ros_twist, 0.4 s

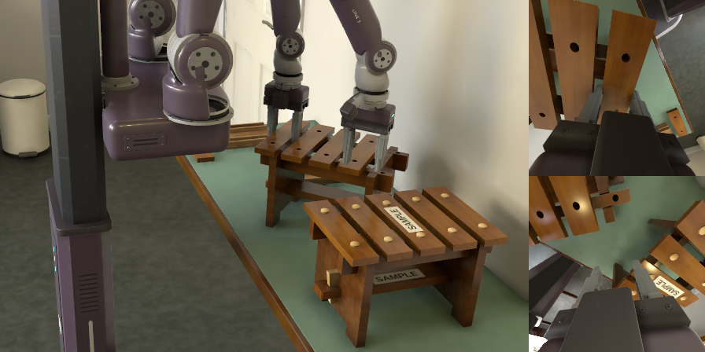R 400 -216 253, 0 1 -100, 72 -70 -1, 56. L 345 80 200, 0 0 -100, -72 70 0, 49. Base. Camera -278 -1428 842, 33 85 -42, 94 -34 5

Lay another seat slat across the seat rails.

right_twist: {linear: {x: 0.000, y: 0.000, z: 0.000}, angular: {x: 0.00, y: 0.00, z: 0.00}}
right_gripper: {position: 0.056}
left_twist: {linear: {x: 0.000, y: -0.002, z: -0.002}, angular: {x: 0.00, y: 0.00, z: 0.00}}
left_gripper: {position: 0.064}
cmd_vel: {linear: {x: 0.000, y: 0.000}, angular: {z: 0.000}}
